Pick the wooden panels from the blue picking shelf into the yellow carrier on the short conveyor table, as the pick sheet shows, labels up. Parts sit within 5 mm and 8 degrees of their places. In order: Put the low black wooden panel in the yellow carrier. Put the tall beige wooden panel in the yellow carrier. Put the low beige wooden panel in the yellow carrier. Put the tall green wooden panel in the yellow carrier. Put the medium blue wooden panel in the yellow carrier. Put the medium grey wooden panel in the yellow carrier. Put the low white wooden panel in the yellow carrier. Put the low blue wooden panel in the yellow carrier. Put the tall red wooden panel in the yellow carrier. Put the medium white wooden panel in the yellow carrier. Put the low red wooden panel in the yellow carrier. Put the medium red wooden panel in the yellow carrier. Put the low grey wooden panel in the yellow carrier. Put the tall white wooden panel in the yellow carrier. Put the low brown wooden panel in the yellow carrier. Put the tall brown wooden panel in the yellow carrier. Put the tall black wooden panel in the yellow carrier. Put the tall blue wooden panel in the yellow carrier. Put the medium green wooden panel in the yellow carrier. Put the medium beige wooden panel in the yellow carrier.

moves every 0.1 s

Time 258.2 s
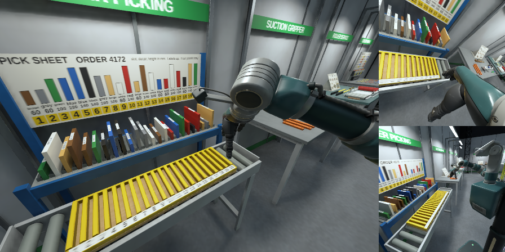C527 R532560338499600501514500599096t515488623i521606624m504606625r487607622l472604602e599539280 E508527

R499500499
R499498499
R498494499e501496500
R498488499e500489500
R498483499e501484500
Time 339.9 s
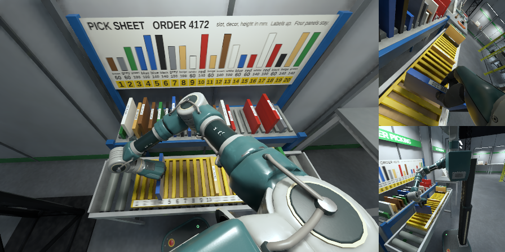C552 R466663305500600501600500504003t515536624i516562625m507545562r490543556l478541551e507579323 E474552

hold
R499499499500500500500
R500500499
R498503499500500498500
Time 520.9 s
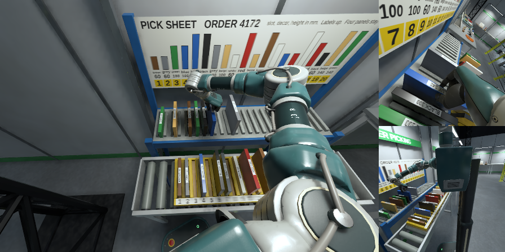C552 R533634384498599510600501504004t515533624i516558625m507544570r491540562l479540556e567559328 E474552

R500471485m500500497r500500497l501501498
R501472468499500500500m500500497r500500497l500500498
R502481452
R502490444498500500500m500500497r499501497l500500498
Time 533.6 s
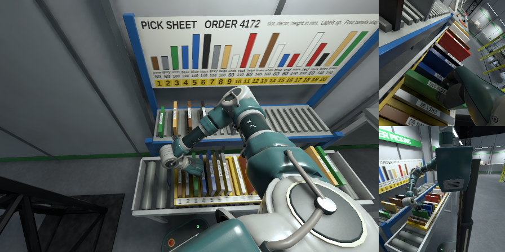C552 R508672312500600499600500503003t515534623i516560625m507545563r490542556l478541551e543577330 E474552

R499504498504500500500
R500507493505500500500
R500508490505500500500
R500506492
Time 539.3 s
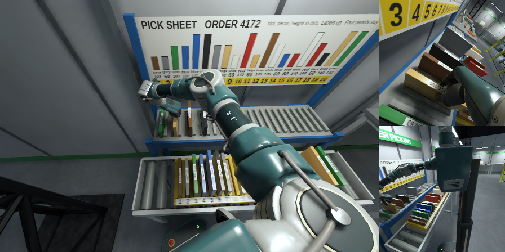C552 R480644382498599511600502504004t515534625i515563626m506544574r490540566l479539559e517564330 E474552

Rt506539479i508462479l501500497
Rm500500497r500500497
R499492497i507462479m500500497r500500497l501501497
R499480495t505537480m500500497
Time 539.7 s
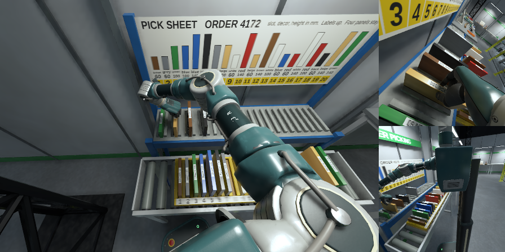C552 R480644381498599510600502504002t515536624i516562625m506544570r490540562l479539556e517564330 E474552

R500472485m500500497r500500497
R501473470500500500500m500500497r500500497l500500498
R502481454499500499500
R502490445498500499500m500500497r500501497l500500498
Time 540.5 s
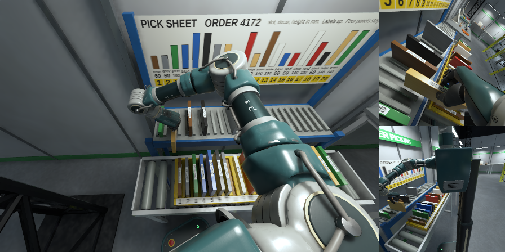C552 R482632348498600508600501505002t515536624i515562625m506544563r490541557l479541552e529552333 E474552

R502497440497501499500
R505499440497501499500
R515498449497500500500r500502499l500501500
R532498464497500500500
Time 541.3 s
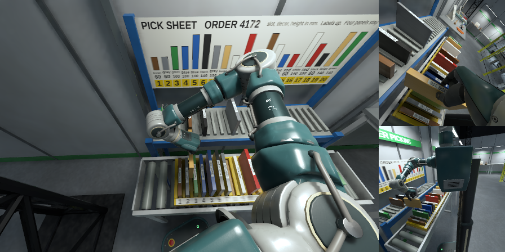C552 R505633322499600502600501504002t515536624i515562625m506545562r490543556l478542551e549549333 E474552

R556497503e557491486
R557499501e562501482
R558498501e561501476
R557499501e560499471
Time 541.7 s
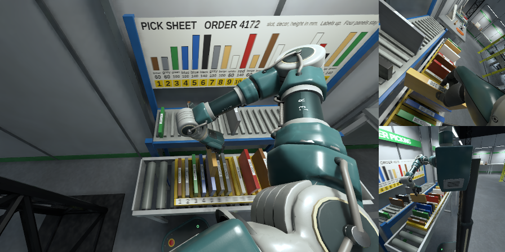C552 R528633323499600500600501504002t515536624i515562625m506545562r490543556l478542551e573547326 E474552

R555503497e558507466
R552507491e557515461
R547516483e550522461
R539526474
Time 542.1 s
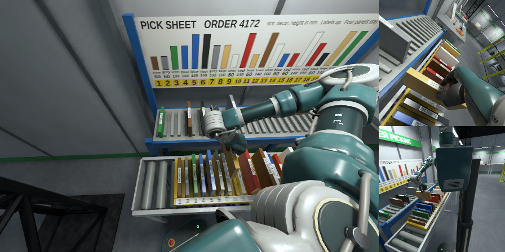C552 R549635321499600500600501504002t515536624i515562625m506545562r490543556l478542551e595551311 E474552

R526535472e521523477
R514541476e506523492
R506542483e498523500
R501537488e492518506
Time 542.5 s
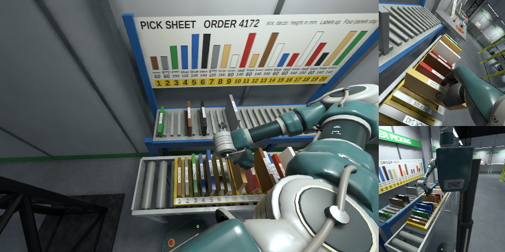C552 R557652312500600501600500504002t515536624i515562625m506545562r490543556l478542551e598560308 E474552

R500529490
R500520493
R500511494
R499504497
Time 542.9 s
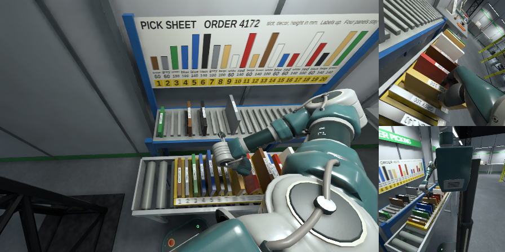C552 R557661310500600501600500504002t515536624i515562625m506545562r490543556l478542551e595565310 E474552

hold
hold
hold
R500503498500499500500
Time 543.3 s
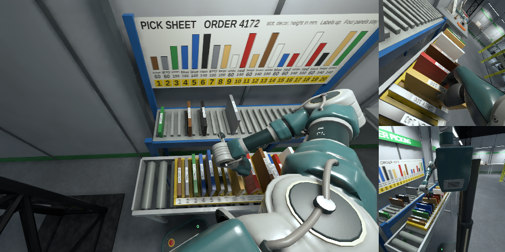C552 R557662309500600501600500504002t515536624i515562625m506545562r490543556l478542551e595565310 E474552

R499508497
R499512497500499499500e497509501
R499513499e498511499
R500513499e497509500
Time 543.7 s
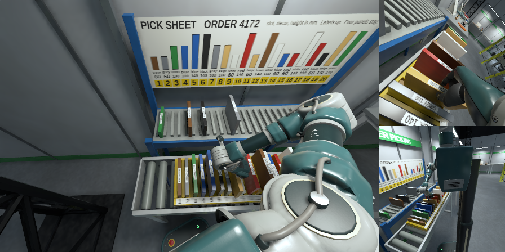C552 R557667309501600501600499505002t515536624i515562625m506545562r490543556l478542551e593569311 E474552

R499513501
R499510505
R499507510
R499504512
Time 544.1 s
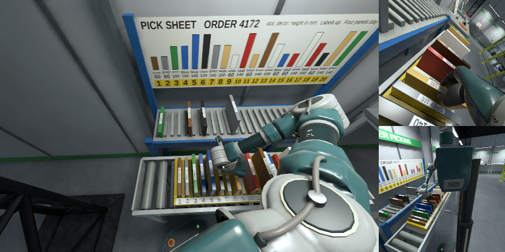C552 R557671312500600501600500505002t515536624i515562625m506545562r490543556l478542551e591571312 E474552

R499503512
R499503505502500500500
R499504497504500501500
R500507492505499501500
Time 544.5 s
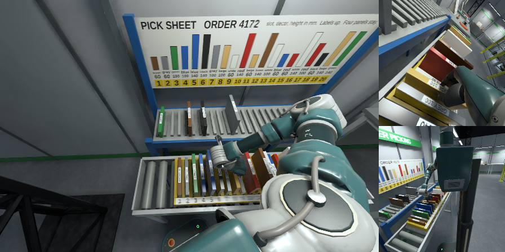C552 R557673314500600504600500505002t515536624i515562625m506545562r490543556l478542551e590571313 E474552

R500509490505499500500
R500506492504500500500
hold
hold
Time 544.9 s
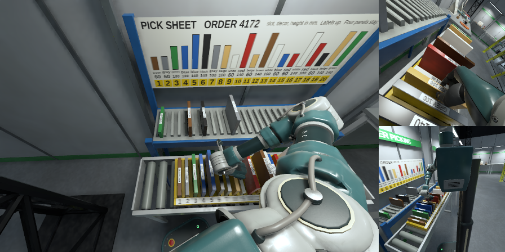C552 R557675312500600508600500505002t515536624i515562625m506545562r490543556l478542551e590574312 E474552

R500499498
hold
hold
R499499499
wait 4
Rt504535482i508463480
R500500499t501518493i503481493
Rt500499500i500500501
R499500498i500501500
Rt500499500i500502500
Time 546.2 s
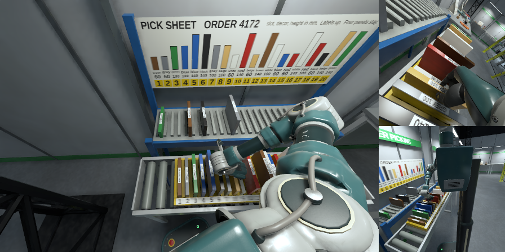C552 R557675312500600508600500505005t515534625i515564626m506545562r490543556l478542551e590573312 E474552

Rt500499500i500502499
Rt500497500i500502500
Rt500491500i500506500m500500502r500499502l500500502
Rt500493500i500504500m500499507r500498506l501498505
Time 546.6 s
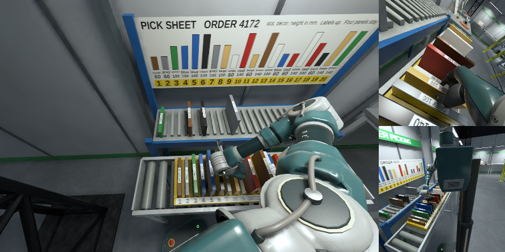C552 R557675311500600508600500505010t515531624i515567626m506545563r490543556l478542551e590574312 E474552

Ri500502500m500500507r500498504l501497505
Ri500498500m500500506r500499507l501498505
Rm500501504r500499505l500500503
Rm500500502l500500502
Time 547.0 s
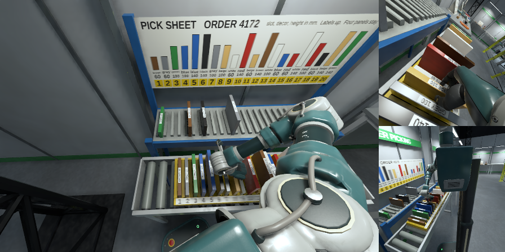C552 R557675311500600508600500505015t515527624i515569626m506544570r490541564l479539557e590574312 E474552

R499490499m500500502r500500502l500500502
R499475499m500500502r500500501
R500459500
R500448499m500500502
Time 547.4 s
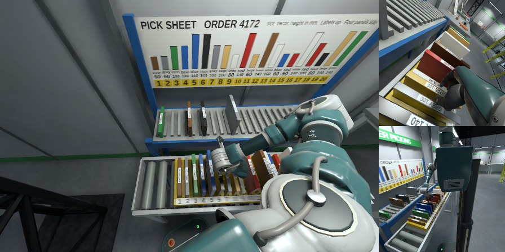C552 R557666312500600508600500505015t515526624i515568626m506544573r490540566l478539559e594569310 E474552

R500444501
R499446505m500499501
R499453508
R499461509
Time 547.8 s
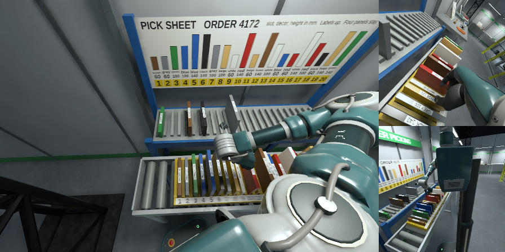C552 R557645314499600508600500505014t515526624i515568626m506544574r490540566l478539559e602561303 E474552

R499470508
R499478506
R499487503
R500494501
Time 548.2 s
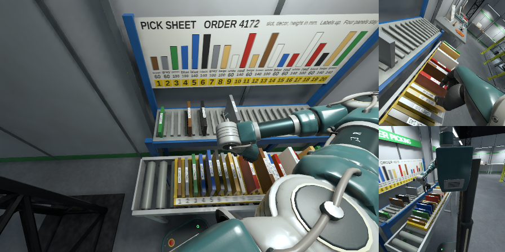C552 R557635317500600508600500506014t515526624i515568626m506543574r490540566l478539559e605558300 E474552

hold
hold
hold
hold
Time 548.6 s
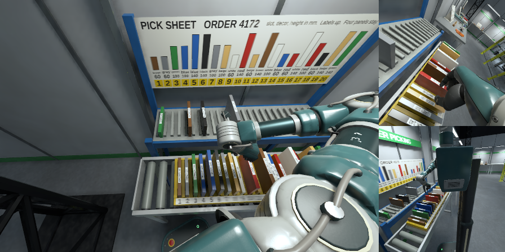C552 R557635317500600508600500505014t515526624i515568626m506543574r490540566l478539559e605558300 E474552

hold
hold
hold
hold
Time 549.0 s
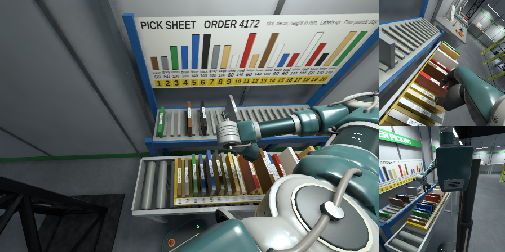C552 R557635317500600508600500505014t515526624i515568626m506543574r490540566l478539559e605558300 E474552

done
